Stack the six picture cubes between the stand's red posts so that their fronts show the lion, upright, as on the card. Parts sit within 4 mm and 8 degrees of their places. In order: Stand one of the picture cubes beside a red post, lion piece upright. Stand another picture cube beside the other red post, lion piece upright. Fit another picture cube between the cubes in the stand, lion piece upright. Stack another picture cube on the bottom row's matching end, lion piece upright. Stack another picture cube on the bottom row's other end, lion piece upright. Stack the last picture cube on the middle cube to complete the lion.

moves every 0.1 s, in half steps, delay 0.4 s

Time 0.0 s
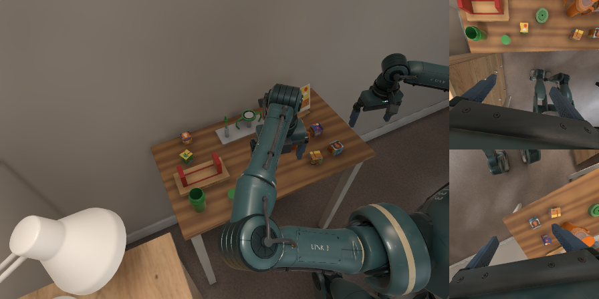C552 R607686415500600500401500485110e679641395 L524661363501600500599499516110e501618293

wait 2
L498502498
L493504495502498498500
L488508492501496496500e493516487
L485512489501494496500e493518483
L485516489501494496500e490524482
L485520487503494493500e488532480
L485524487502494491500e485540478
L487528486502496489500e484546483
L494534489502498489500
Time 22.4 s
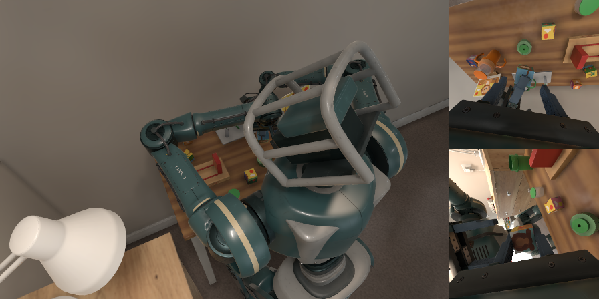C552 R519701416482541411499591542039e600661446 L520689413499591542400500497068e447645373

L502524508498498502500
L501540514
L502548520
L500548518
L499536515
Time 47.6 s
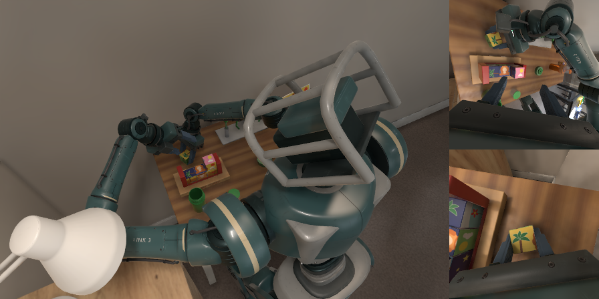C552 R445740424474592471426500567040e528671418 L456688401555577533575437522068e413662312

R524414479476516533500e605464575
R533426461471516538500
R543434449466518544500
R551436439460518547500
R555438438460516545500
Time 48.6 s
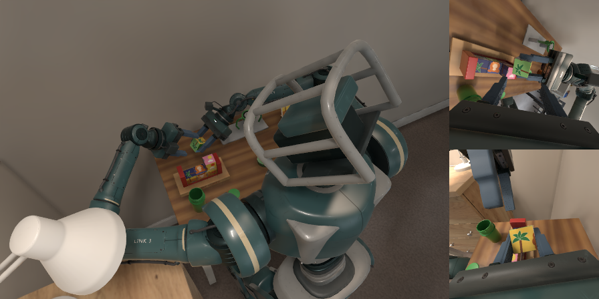C552 R462704411426548453446498584039e574664445 L459691404561570537560429537068e413665311

hold
hold
L502502502
L516508507498500500500
L531516514
L538528519
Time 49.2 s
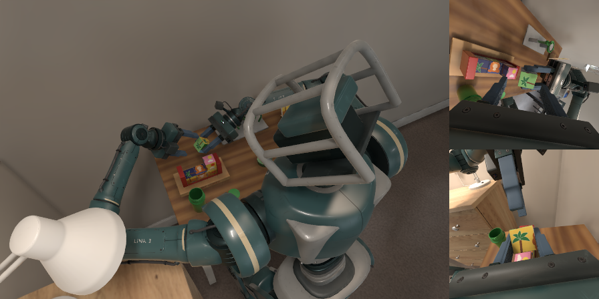C552 R464700408421538451447500585039e582671445 L459691404561570537560429537068e413665311

L539534521
L532530518
L521522512500500500466e501500514
L509512504e502500510
L502504502e500500502
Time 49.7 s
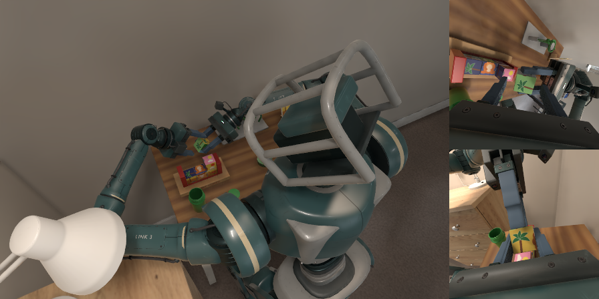C552 R464700408421538451447500585039e582671445 L466696408560571536560430538068e413666315

hold
L500500500
hold
R500500500500500500529
hold
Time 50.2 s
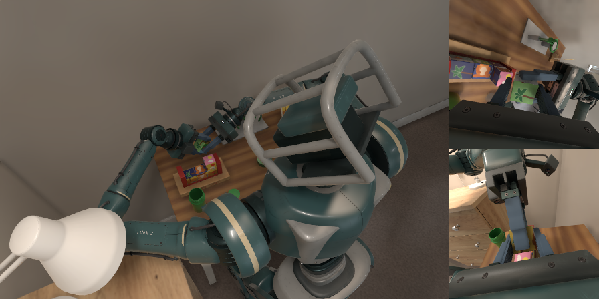C552 R464700408421538451447500585039e582671445 L470700410560571536560430538045e414667318

L500498500500500498493
L500500500500500498504
L500500500500500500500
hold
R504498501
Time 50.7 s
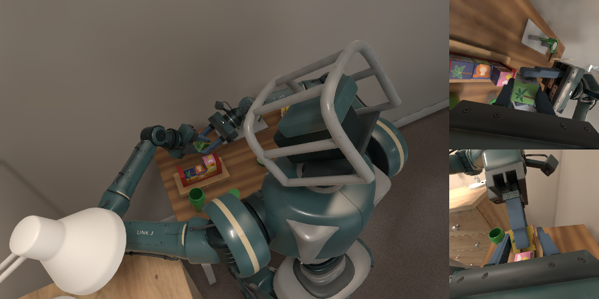C552 R464700408421538451447500585056e582671445 L470700410561571536560429538039e414667318

R527488515
R553476532500502498500 L498500498500502502500
R585476548500504488500 L493500495507514515500
R607482556496508472500 L484502491514528528500
R618494558496514458500e592424492 L481506487518544541500
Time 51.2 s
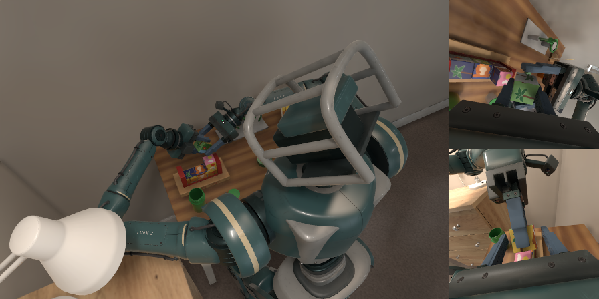C552 R465700408421538451447500585068e582671446 L470700410561571536560429538039e414667318

R624506559496518448500 L476512484520556549500
R626510560497522444500 L476514482518564551500
R626510560499526443500 L476514484516566550500
R628510560501530443500 L476512484511570547500
R629510562503532444500e553464471 L474512483507572545500e504478528
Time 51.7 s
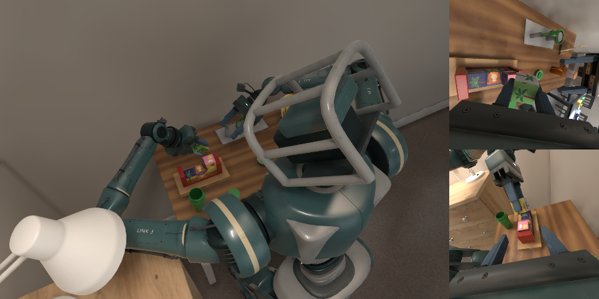C552 R491696422428554457456513589068e603660445 L466701408551581530582444512039e414666320

R629508564505534446500e551470469 L475510485505574544500
R631508564508534447500e545480471 L476510484500574541500
R631510564510536449500e543488471 L476512484495574536500
R629510564515538450500 L476514484492572532500
R627518562517540454500 L483522487493556524500
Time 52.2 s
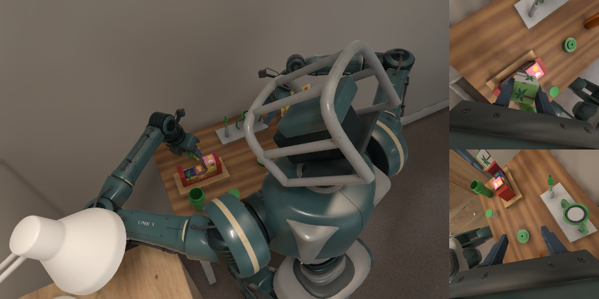C552 R525698439455585473492527596068e622647438 L459704403526596515585485450039e414662326

R618528558518538458500 L488528492493538516500
R582542541515526471500 L493520495496518509500
R541548522509514484500
R516532507 L500500500500500500500
R504512501501500496500
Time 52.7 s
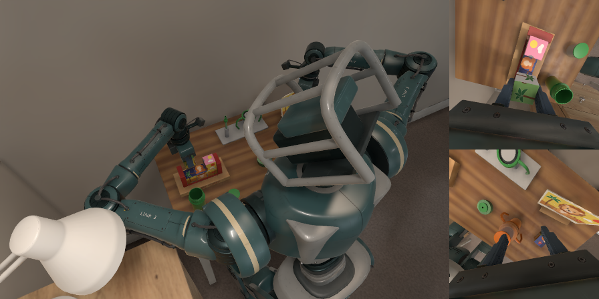C552 R560702456489599494535510593068e634645430 L454709399502600501543500409039e416659332

hold
hold
L502520498
L499540496500502502500
L495548497
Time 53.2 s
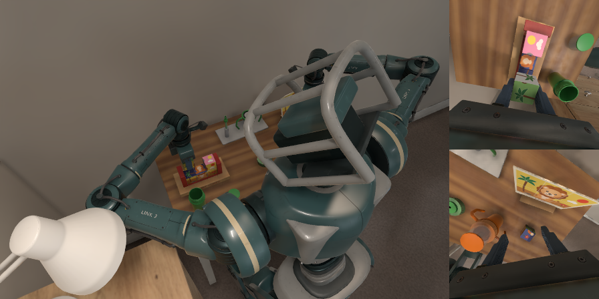C552 R568709460500600500543500590068e637648429 L453711399499600500538500407039e416660333

L493546497
L493536497
L496524499
L498512500
hold
